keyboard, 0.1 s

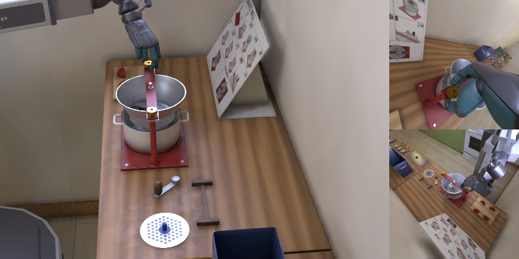R -146 942 1689, -1 100 1, 62 1 -78, 37, tips 15 22 122, 24 74 123, 6 74 123, -8 30 76, -18 32 66. Base. Camera 1142, 0 58 81, 100 0 0

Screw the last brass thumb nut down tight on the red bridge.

> q12 x1 ring -1 1 1
